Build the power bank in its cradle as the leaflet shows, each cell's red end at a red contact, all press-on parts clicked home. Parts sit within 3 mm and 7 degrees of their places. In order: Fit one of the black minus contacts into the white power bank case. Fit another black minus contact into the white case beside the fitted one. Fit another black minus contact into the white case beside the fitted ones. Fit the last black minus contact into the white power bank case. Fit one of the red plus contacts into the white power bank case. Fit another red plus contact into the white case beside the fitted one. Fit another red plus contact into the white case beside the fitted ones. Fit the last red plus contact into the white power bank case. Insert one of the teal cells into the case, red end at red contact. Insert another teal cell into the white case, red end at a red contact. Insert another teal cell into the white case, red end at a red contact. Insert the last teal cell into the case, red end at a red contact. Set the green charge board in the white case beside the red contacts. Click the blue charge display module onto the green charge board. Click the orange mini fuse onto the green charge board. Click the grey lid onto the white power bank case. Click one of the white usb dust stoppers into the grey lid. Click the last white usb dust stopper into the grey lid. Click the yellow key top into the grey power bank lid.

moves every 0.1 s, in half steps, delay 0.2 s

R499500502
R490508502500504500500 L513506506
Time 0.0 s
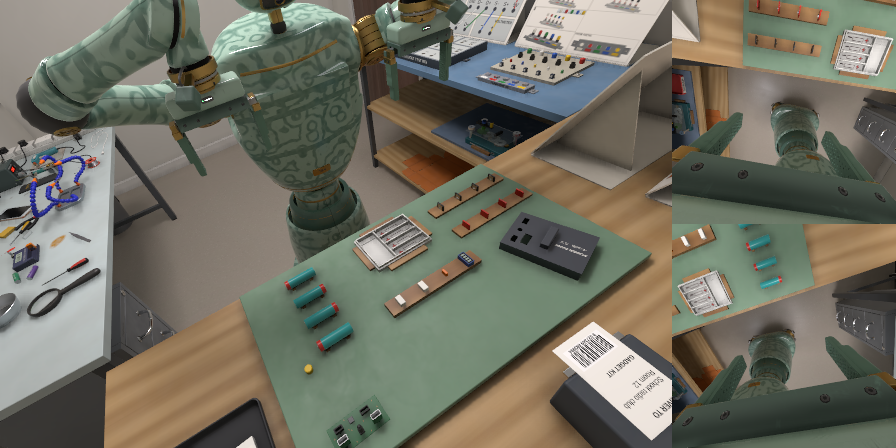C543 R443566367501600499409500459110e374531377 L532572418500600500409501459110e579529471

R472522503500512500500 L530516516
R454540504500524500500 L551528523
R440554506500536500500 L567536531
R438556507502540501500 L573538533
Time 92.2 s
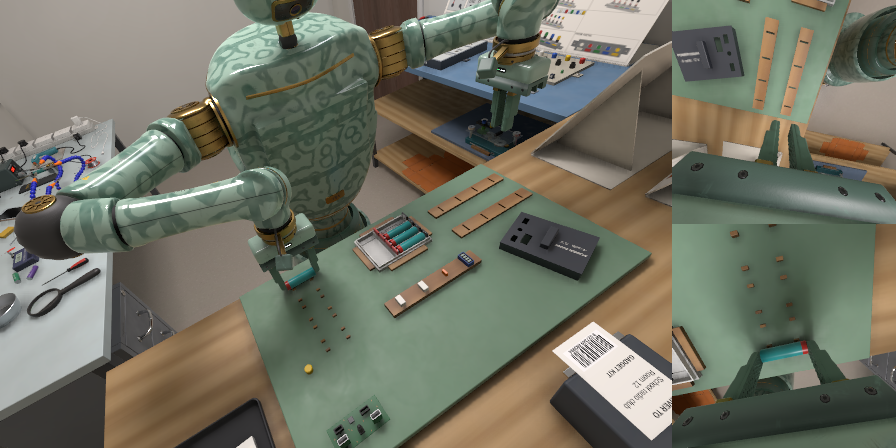C543 R458623344500600500413500451063e388557328 L567589396500600500451500587014e597554458

hold
R501476503
R508454507
R532446520
R556452534
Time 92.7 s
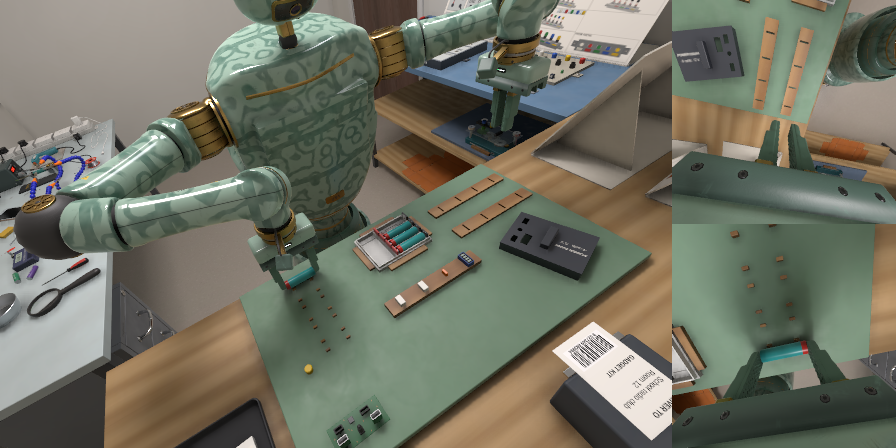C543 R458621344500600500413500451063e388556328 L567589396500600500451500587014e597554458

R575472542
R585490548
R587498549
R588500552
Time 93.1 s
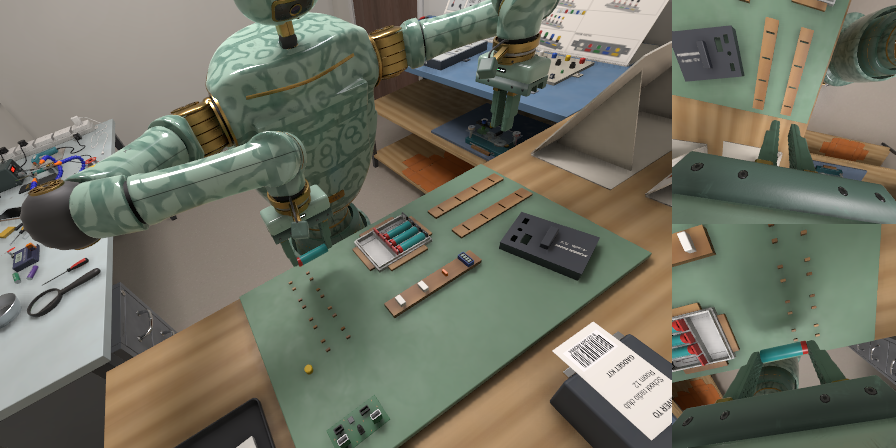C543 R469612350499600500413499452063e402551326 L567589396500600500451500587014e597554458

R588500552
R586500551
R586500551
R582502546
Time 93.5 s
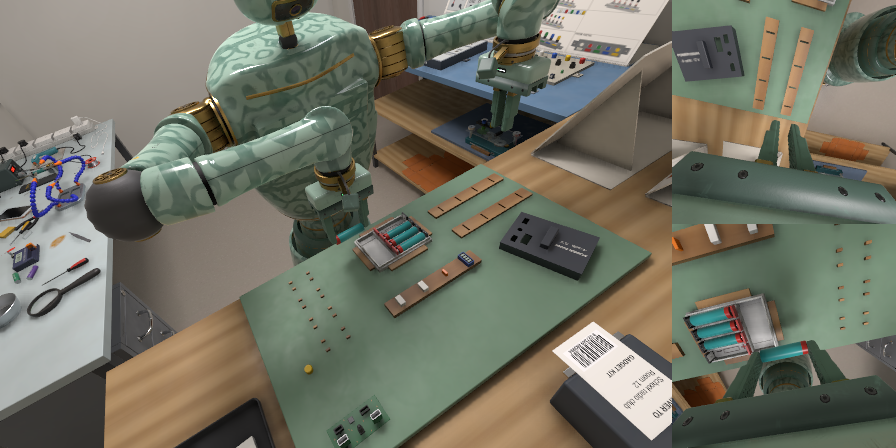C543 R488612361499600500413499452063e426550326 L567589396500600500451500587014e597554458

R563518535
R542532524
R519532511
R505524503
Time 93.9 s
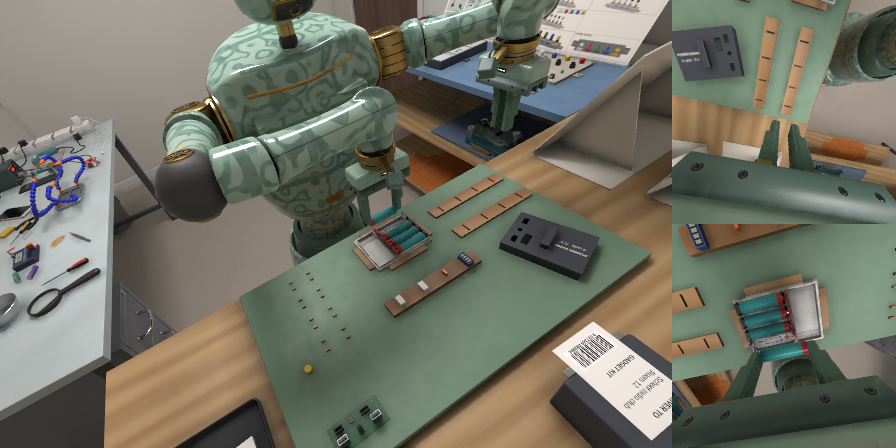C543 R505613370499600500413499451063e445551331 L567589396500600500451500587014e597554458

R499514502
hold
hold
hold
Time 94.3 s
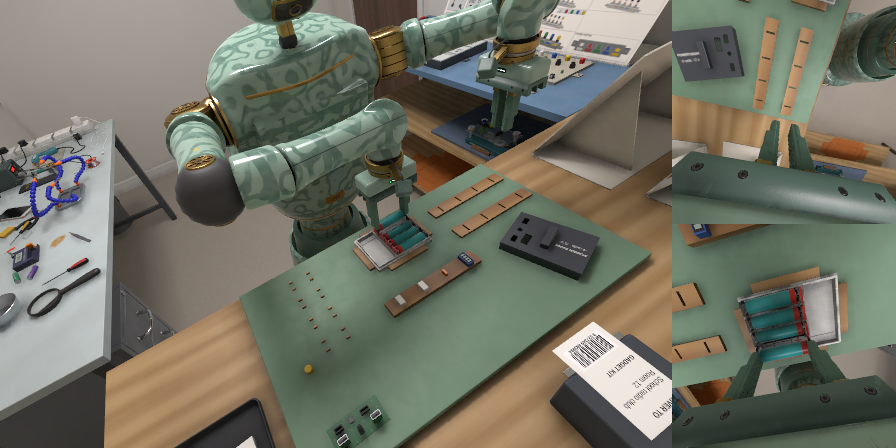C543 R507619372500600500413500452063e448555332 L567589396500600500451500587014e597554458

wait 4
R500500500
R500504500
R500506500
R499508502
R499508502
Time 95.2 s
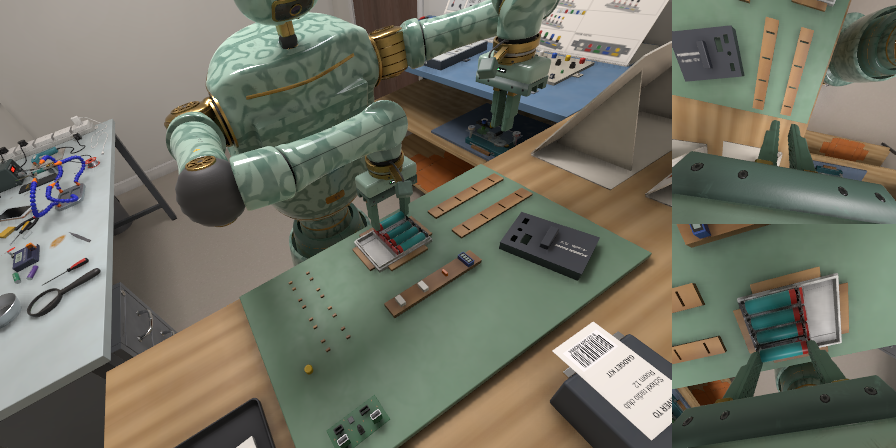C543 R507620372500600500413500451063e448555332 L567589396500600500451500587014e597554458

R501506503
hold
hold
R500502500499500502510
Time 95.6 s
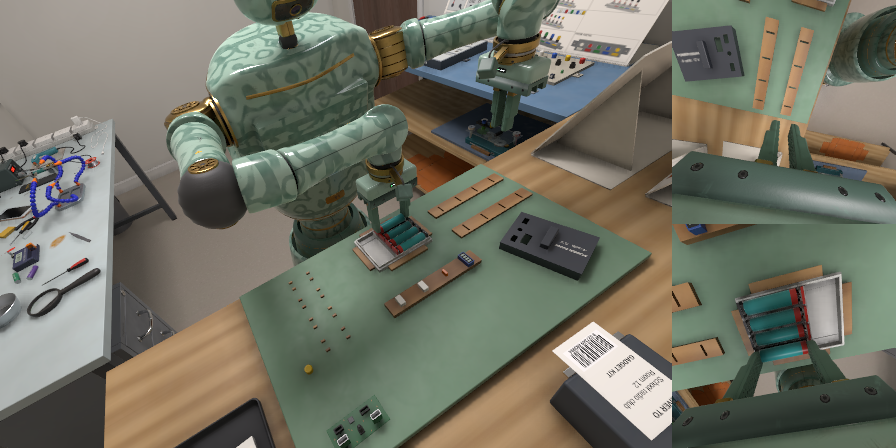C543 R508621372500600500413500452063e448556332 L567589396500600500451500587014e597554458

R500502500499500502509
R500502500
hold
hold
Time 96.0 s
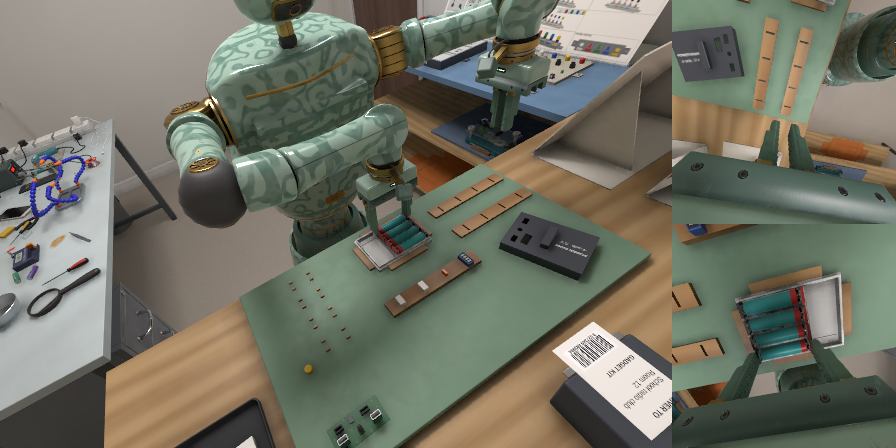C543 R508621372500600500413500452072e448556332 L567589396500600500451500587014e597554458

R498484496500502500500
R497460489500506500500
R490454460498526499503
R481470425499550502500e447492479
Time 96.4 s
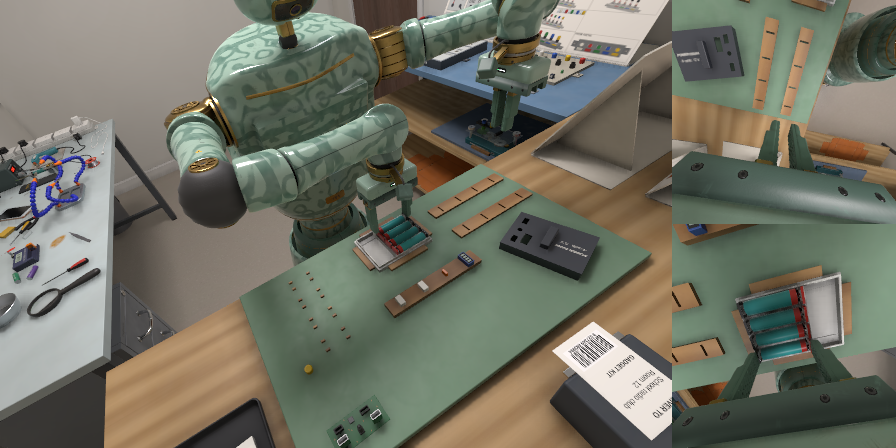C543 R507620371500600500412500452072e448556332 L567589396500600500451500587014e597554458

R477486407500566500500e446510478
R479496408500576500500
R481498416500578500500
R483498421497578501504
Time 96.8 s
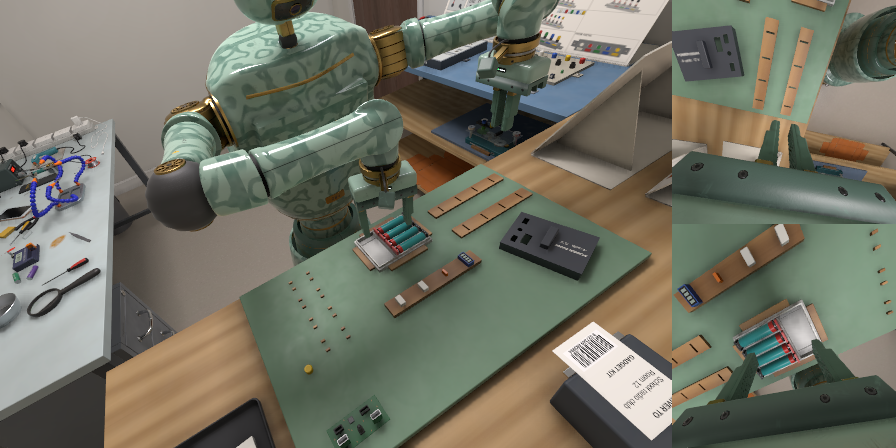C543 R504613357500600500401500483075e438553328 L567589396500600500451500587014e597554458

R482498426497578501500
R482500430500578500500
R484500431500576500500
R486498432497578501503
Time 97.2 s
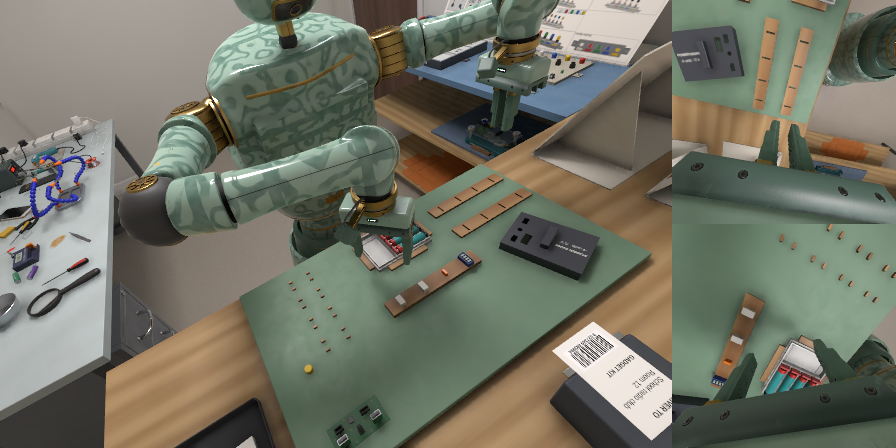C543 R500613339500600500409500541079e429555326 L567589396500600500451500587014e597554458

R485498434497578501500
R484498436498578499500
R485498434500578500500
R485498434500578500500
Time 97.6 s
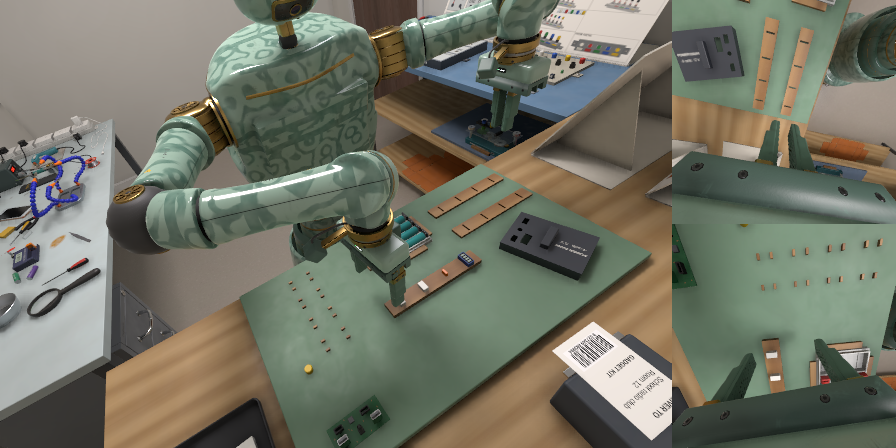C543 R497613324500600500447500585082e425557325 L567589396500600500451500587014e597554458

R486500432497578501500
R485500429497578501503e498516499
R484498427500578500500
R483498421500578500500
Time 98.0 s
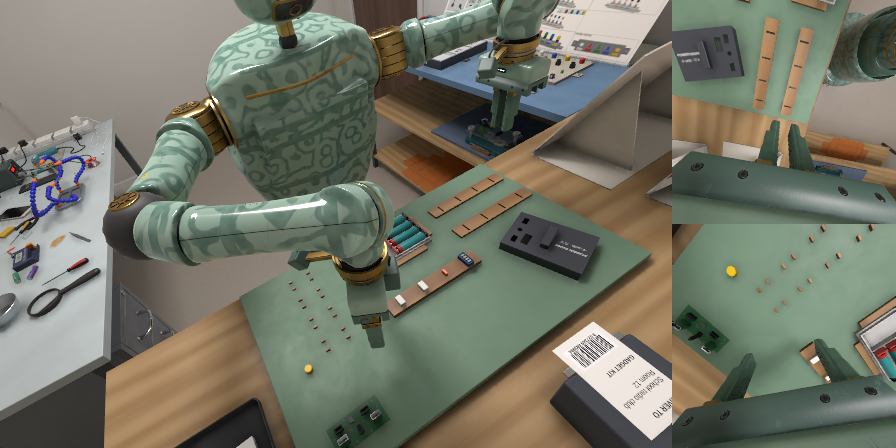C543 R493613310500600500504500600082e423559324 L567589396500600500451500587014e597554458

R482498414497578501500
R480498410497574501500
R481502416498562499500
R484508427498550499500
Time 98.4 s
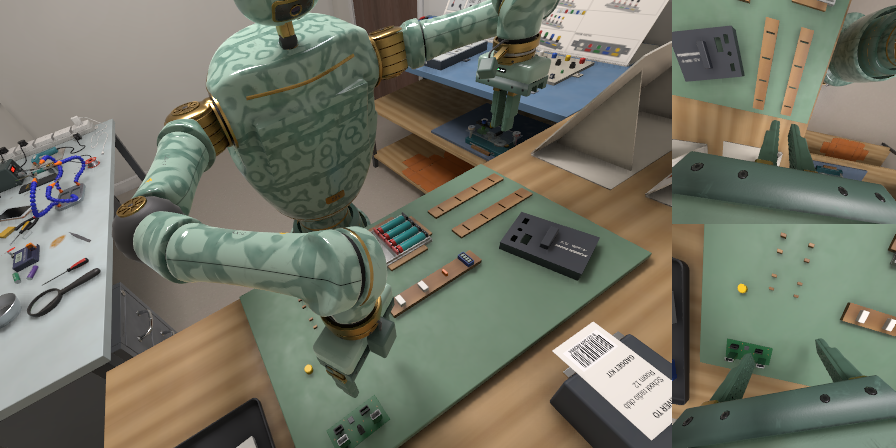C543 R489613292500600501559500581085e425561325 L567589396500600500451500587014e597554458

R491516451497532501500
R498520478497514501500
R500516496
hold
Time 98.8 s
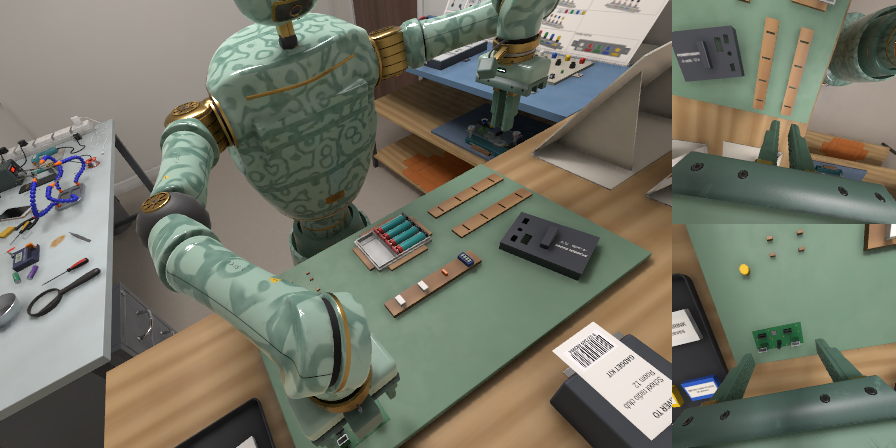C543 R485615277500600501585500552085e433562326 L567589396500600500451500587014e597554458

hold
hold
hold
hold
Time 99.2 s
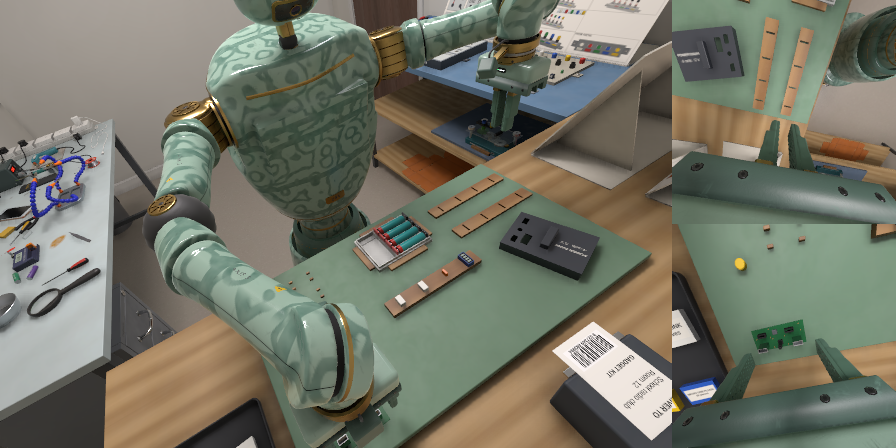C543 R485617276500600500586500551085e433563326 L567589396500600500451500587014e597554458

hold
R494514499
R490528497
R492530498
R497522501
R499512502
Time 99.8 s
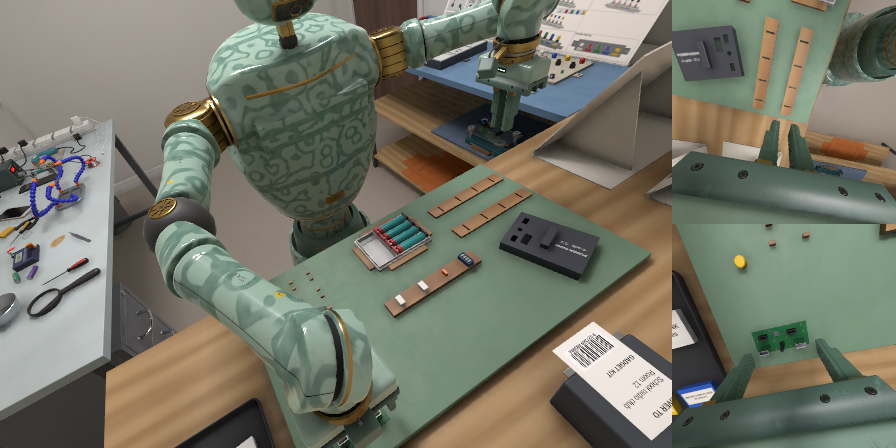C543 R485621276500600500586500551085e432565326 L567589396500600500451500587014e597554458

hold
hold
R499498502500500500460
R499498502500500500460
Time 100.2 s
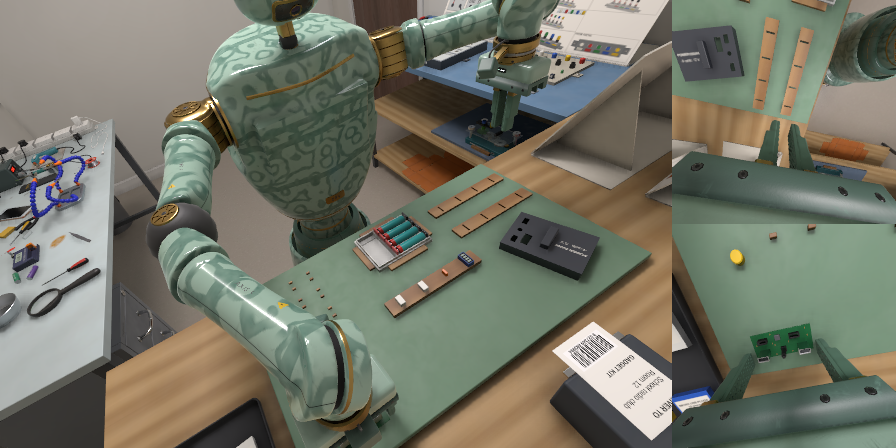C543 R484624276500600500586500551085e432567326 L567589396500600500451500587014e597554458

R500498500500500500460
R500498500500500500490
R499498502500500500490
R499498502500500500490
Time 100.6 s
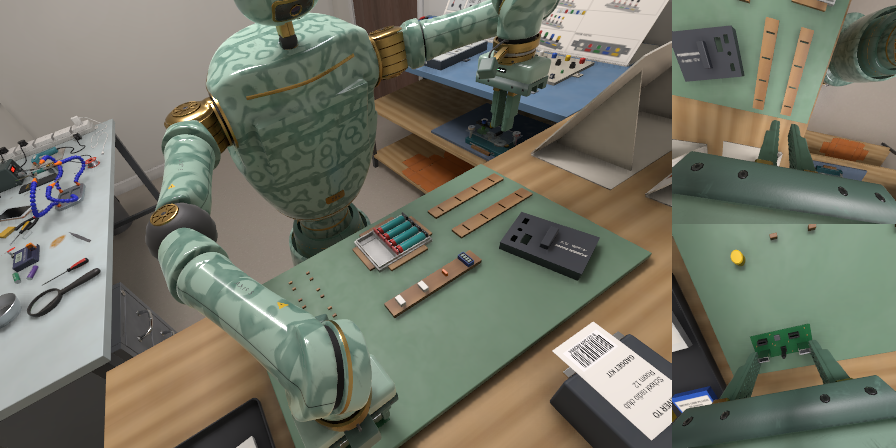C543 R484624276500600500586500551068e432567326 L567589396500600500451500587014e597554458

hold
hold
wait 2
R500474504
R500450512500502500500
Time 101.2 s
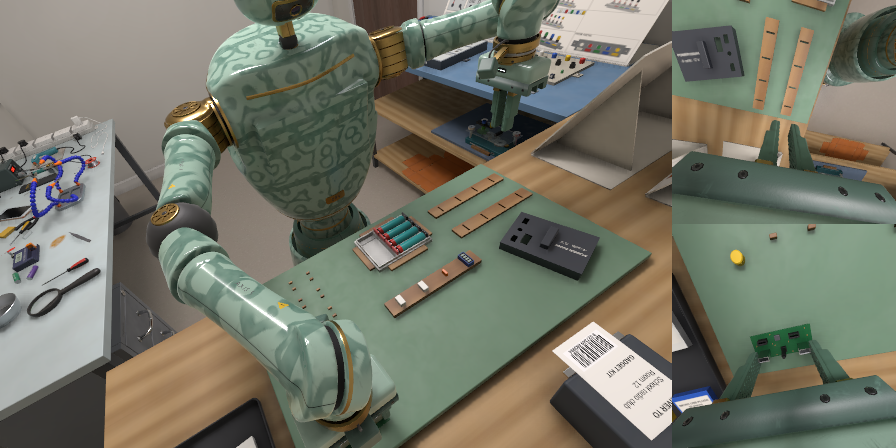C543 R484624276500600500586500551068e432567326 L567589396500600500451500587014e597554458

R504438537500514500500
R506442566500526500500
R508464587502540501500
R510486600502550501500e464516495
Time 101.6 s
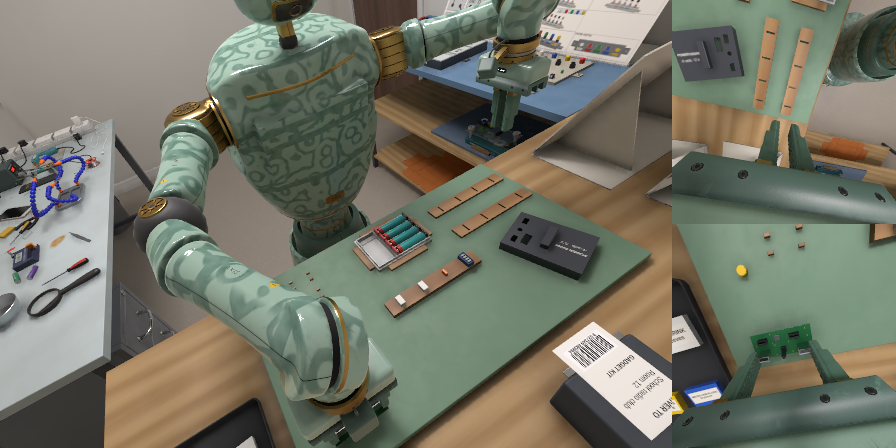C543 R485615279500600499588500548068e429563325 L567589396500600500451500587014e597554458

R512498605502558501500
R512500605502564501500
R512502605502570501500
R514502605502572501500
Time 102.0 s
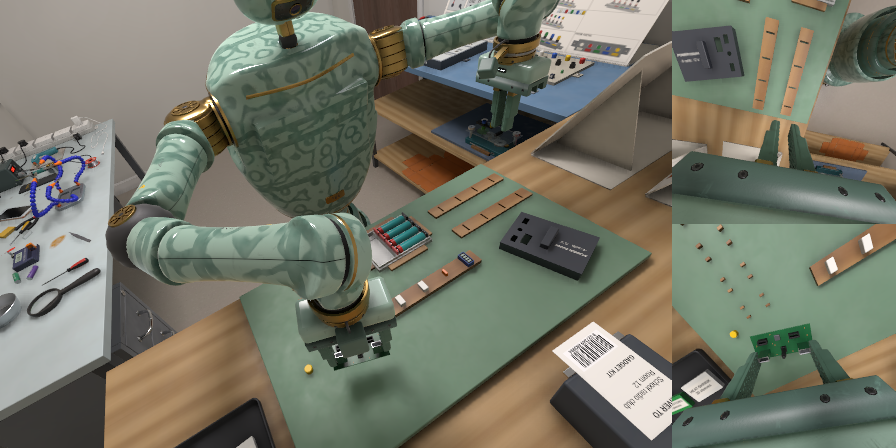C543 R488611299500600499599500514068e420564324 L567589396500600500451500587014e597554458

R514500605502572501500
R512500605502572501500e519520504
R513500606502570501500e524512502
R513502606502564501500e532508504
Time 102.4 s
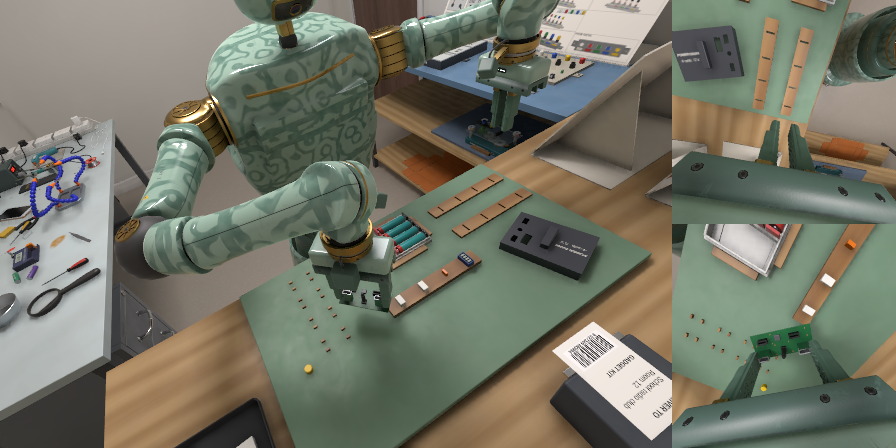C543 R491611321500600499593499462068e420570324 L567589396500600500451500587014e597554458

R514502602502556501500e538506506
R512504596502548501500e541510509
R509522577502536501500e533516507
R505536551500524500500e521522507
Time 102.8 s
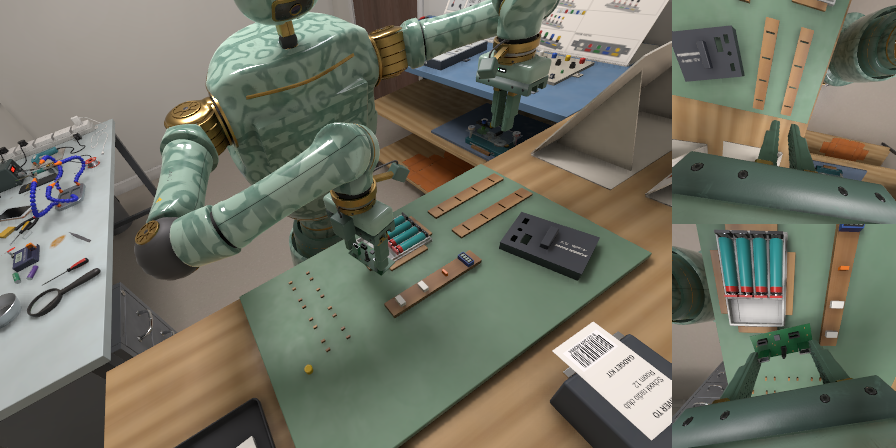C543 R494611344500600499565499424068e426572325 L567589396500600500451500587014e597554458

R502536524502514501500e509524505
R501526510
R501514503501500498500
hold
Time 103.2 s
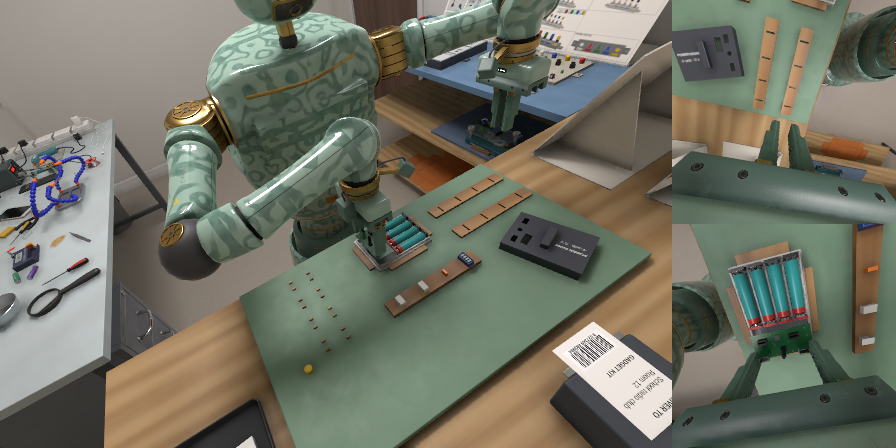C543 R495617355500600500549500413068e431576327 L567589396500600500451500587014e597554458

hold
R499500502
hold
hold
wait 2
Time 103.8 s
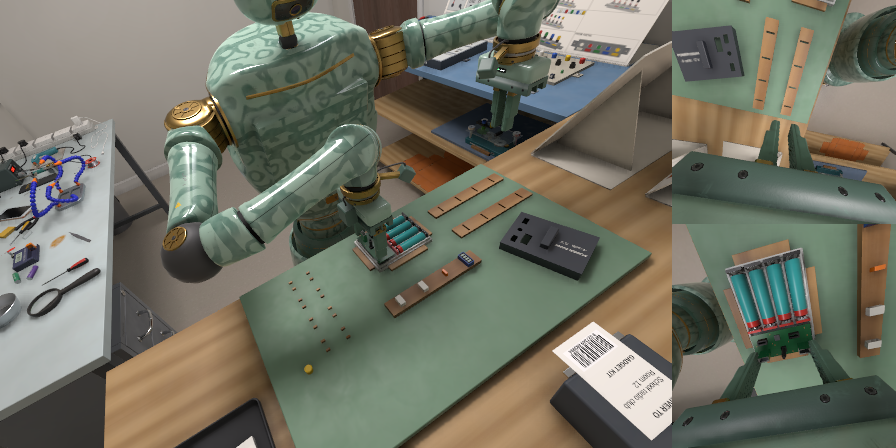C543 R495619356500600500549500413068e431577327 L567589396500600500451500587014e597554458

hold
R500498500497500498500
R500498500488500493500
R500502500486500492500
R500506500
R499508502
R498508503
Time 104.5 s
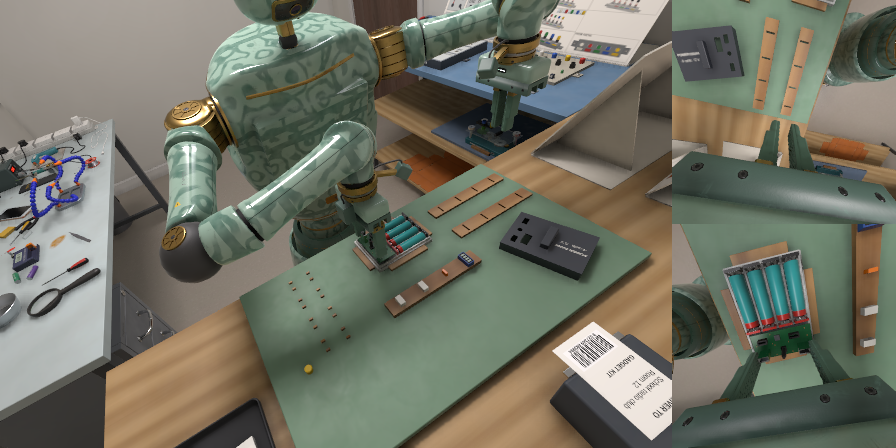C543 R496619356504600494549493413068e430577327 L567589396500600500451500587014e597554458

R498506503
R499506502503500502500
R500506500507500504500
R500506500510500506500
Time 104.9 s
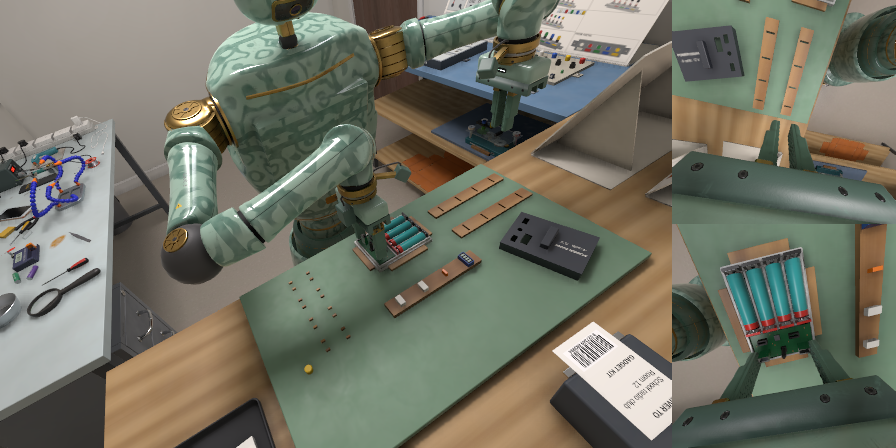C543 R495621356504600493549492413068e430578327 L567589396500600500451500587014e597554458

R500504500509500505500
hold
hold
R500500500
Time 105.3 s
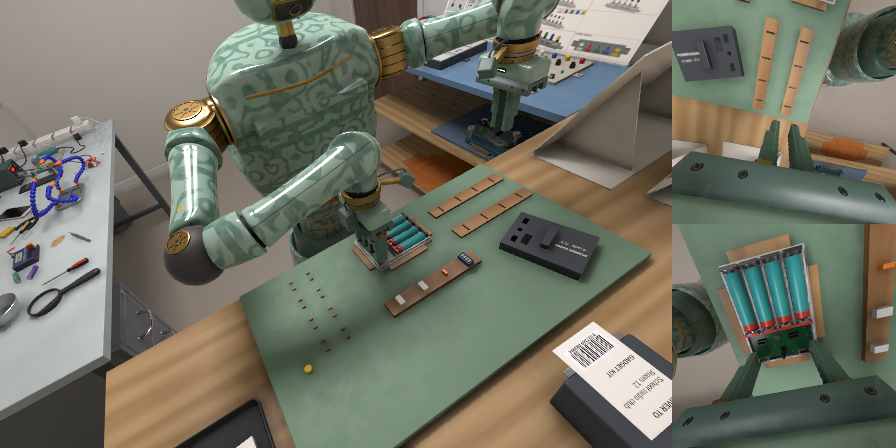C543 R496622356500600499549499413068e430579327 L567589396500600500451500587014e597554458

hold
R500500500502500501510
hold
hold
hold
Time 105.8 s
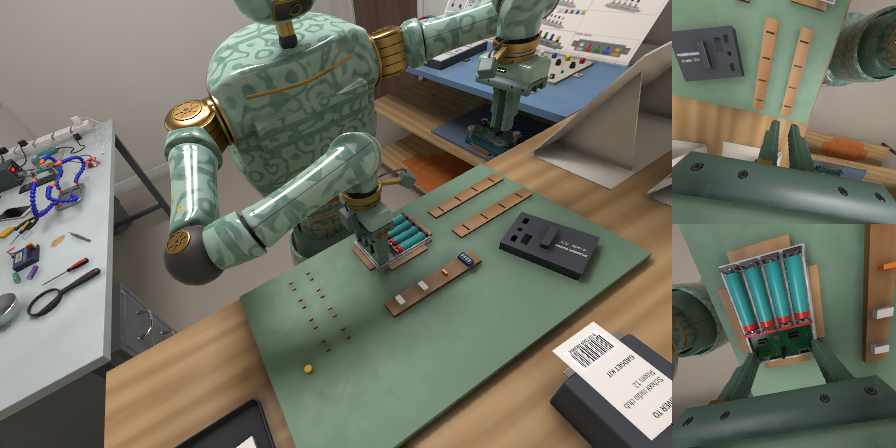C543 R496622356500600500549500413078e430579327 L567589396500600500451500587014e597554458

R497486501 L493504492500500500503
R494462499500496500500 L484512472
R486448492500476500500 L471522449500500500509
R472448484500448500500 L461530432
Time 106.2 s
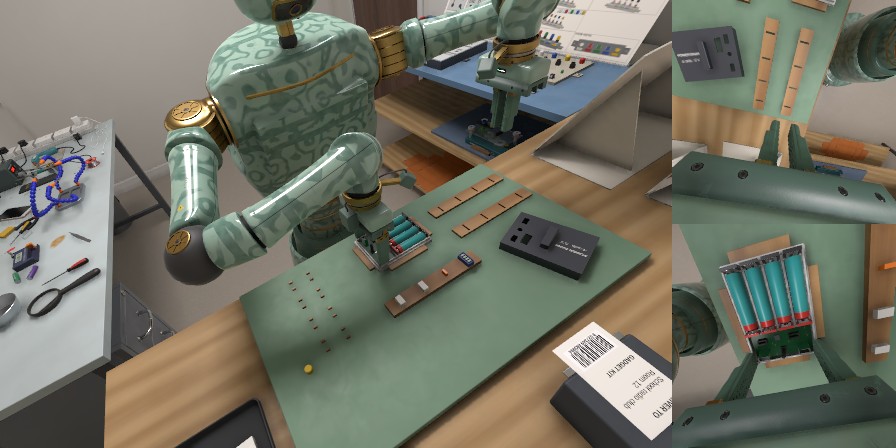C543 R496621356500600500549500413078e430579327 L567589395500600500451500587014e597554457

R462456481500430500500 L457536423500500500508e484524411
R461470480500426500500 L453538421
R462478481500424500500 L454538419498500499509
R462480481500424500500 L454536419
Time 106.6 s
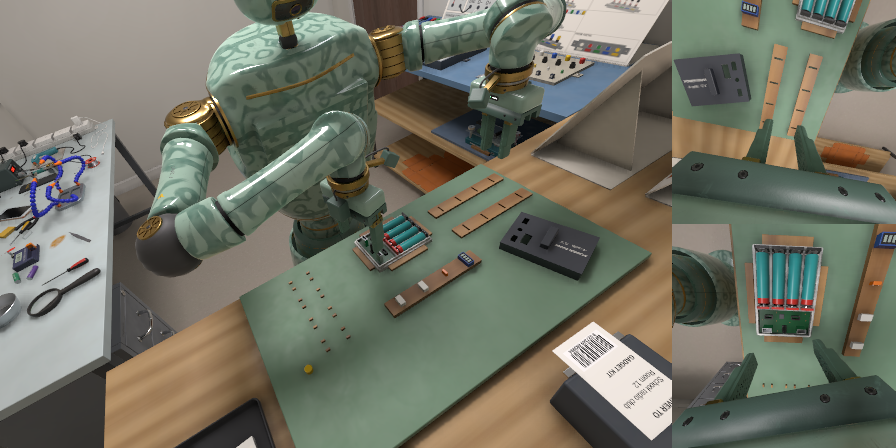C543 R490611353500600500575500434078e425569325 L559595382500600501451499587031e595557441

R464482482502424501500 L452536418
R469484482502424501500 L454538419
R470486483500424500500 L456538420
R469486485500424500500 L455536422
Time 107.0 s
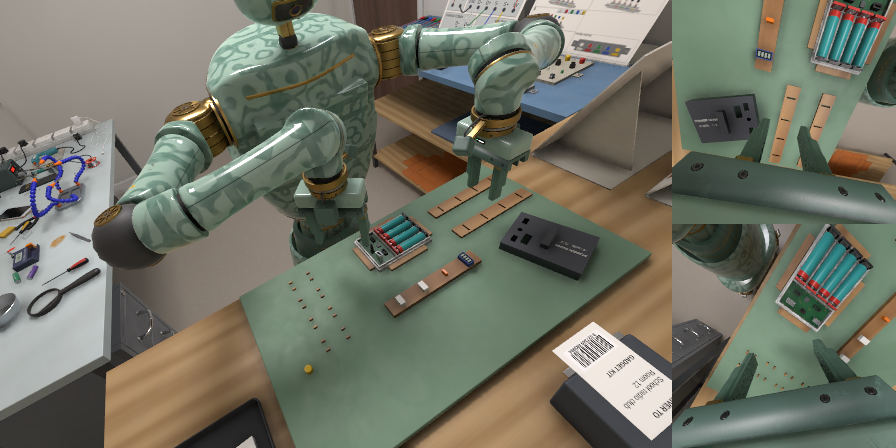C543 R482607348500600500599500485078e415562324 L550604364500600501451499587040e587562423

R471484486500424500500 L460538433497502501503
R471484486500424500500 L472542452e463540463
R471486486500424500500 L485540473e478538483
R471486486502422501500 L494532490e490528494
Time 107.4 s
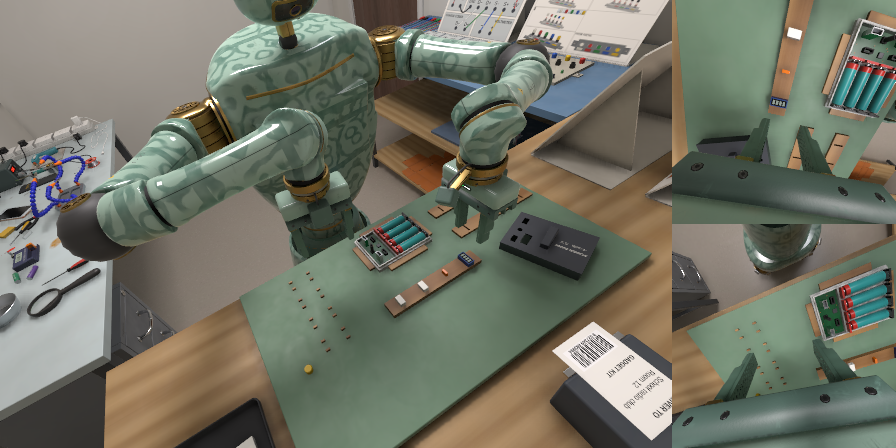C543 R476604345500600500591500541078e407556324 L540612347500600501452499587040e577567408

R473486487502422501500 L498520499
R474486485500424500500
R472486484500424500500
R471484486500424500500 L500498500
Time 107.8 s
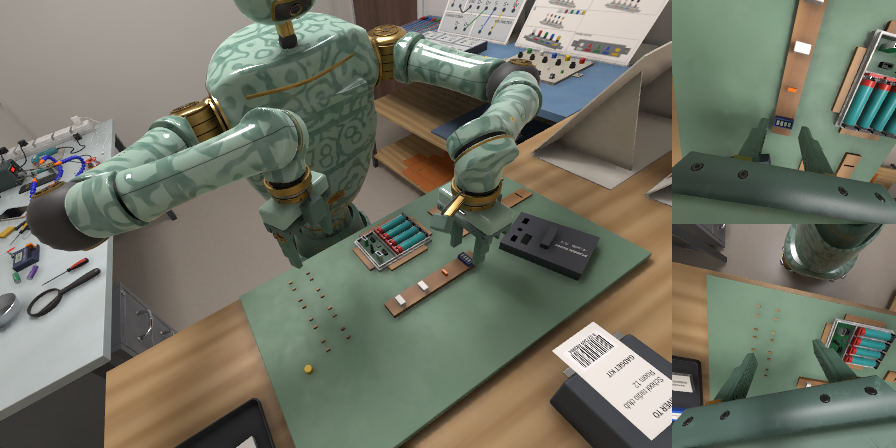C543 R470601341500600500553500585078e400551326 L539619344500600500452500588043e573573406

R471484486500422500500
R471484486500424500500
R470484483502424501500
R468484484502422501500
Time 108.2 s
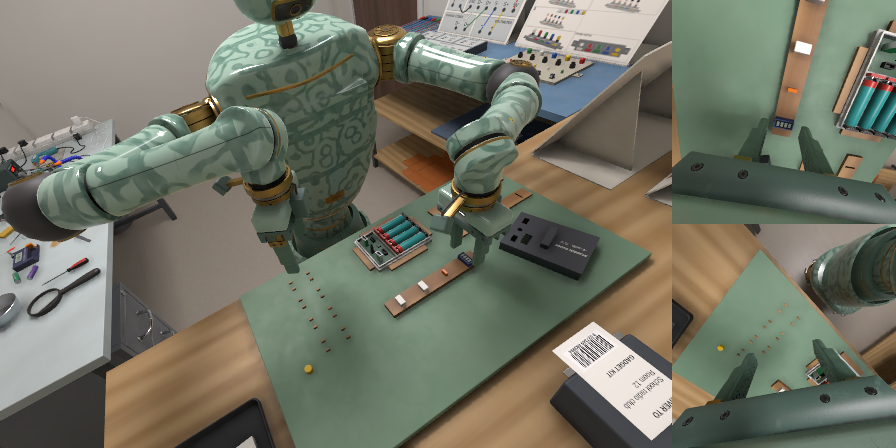C543 R464598338500600499499501600078e393547329 L539619344500600500452500588043e573574406

R466484483500422500500
R464482482500424500500
R462480481502424501500
R460478477502424501500
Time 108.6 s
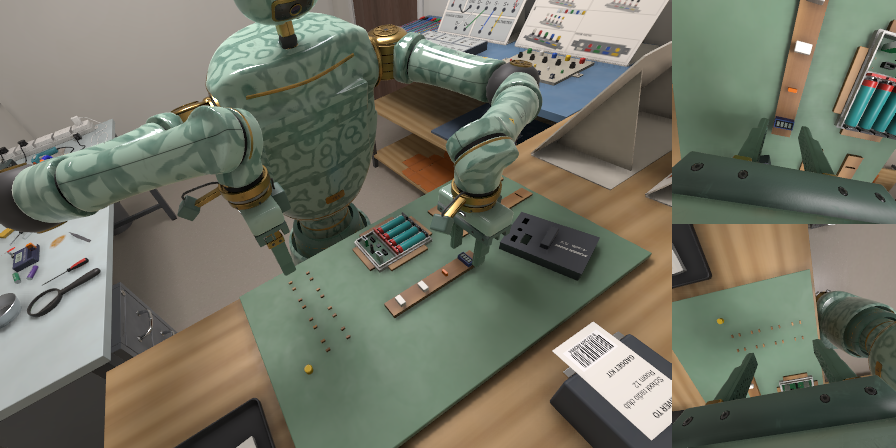C543 R457595334500600500444500583078e385545332 L539619344500600500452500588043e573574406

R460480477500432500500
R462482481500446500500
R475486488500466500500
R489494496
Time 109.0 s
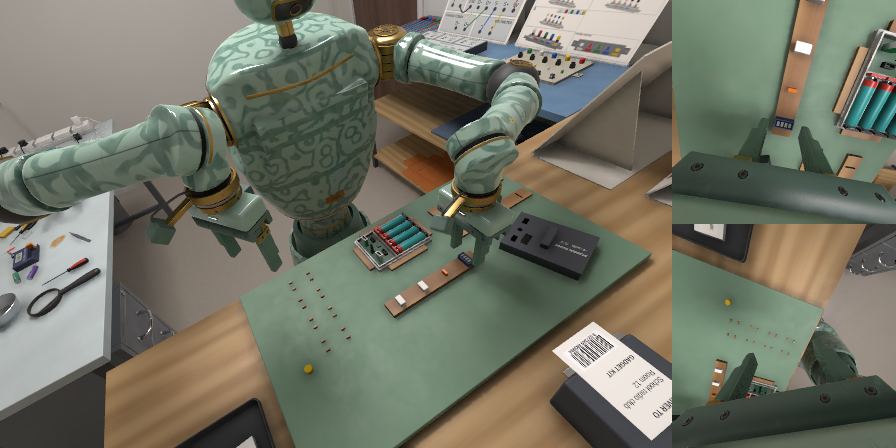C543 R449590329500600500409500541078e377543336 L539619344500600500452500588043e573574406

hold
hold
R500498500
hold
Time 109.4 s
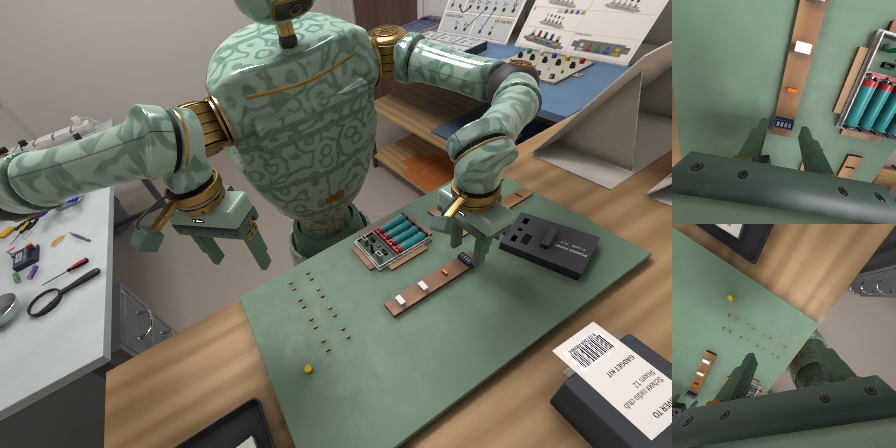C543 R445589328500600500404500527078e374543338 L539619344500600500452500588043e573574406

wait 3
L500510500
L500520500
L500520500
L500514500
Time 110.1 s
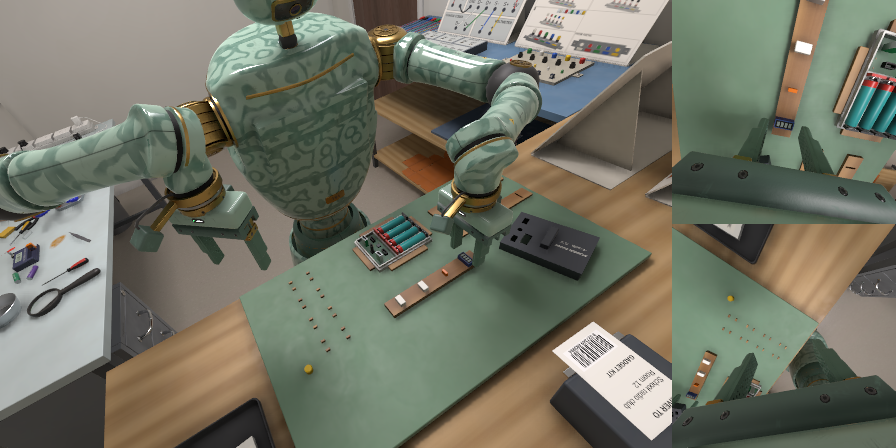C543 R445589327500600500404500527078e374543338 L539620344500600500452500588043e573574406

L499508502
hold
hold
L500498500500498500460
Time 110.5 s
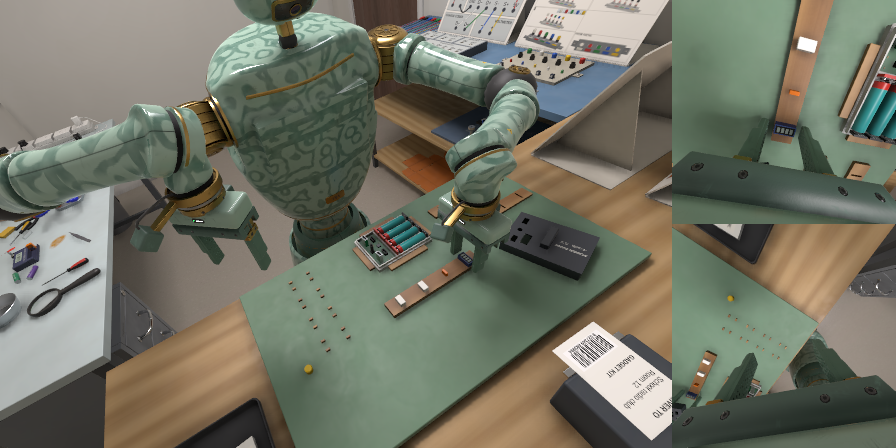C543 R445589327500600500404500527078e374543338 L539624343500600500452500588043e573577406

L500498500500498500460
L499498502500500500466
hold
hold
